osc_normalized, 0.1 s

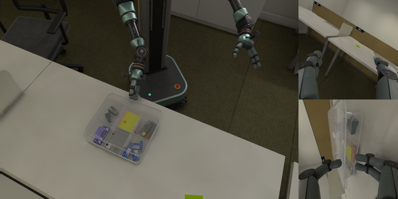R 488 -339 809, 79 -48 -38, -32 20 -93, 28, tips 0 -23 129, 12 22 131, -12 22 131. L 511 255 897, 88 -46 -14, -36 -83 43, 126, tips 0 75 145, 12 -74 147, -12 -74 147. Camera 1078 -468 1756, -50 19 -85, 34 94 1

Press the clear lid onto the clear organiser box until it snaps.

[-0.001, 0.002, 0.047, 0.013, -0.003, -0.007, 0.70, 0.000, 0.015, 0.000, 0.000, -0.016, 0.000, 0.000, -0.016, 0.000, 0.000, 0.000, 0.000, 0.000, 0.000, 0.000, -1.00, 0.000, 0.000, 0.000, 0.000, 0.000, 0.000, 0.000, 0.000, 0.000]
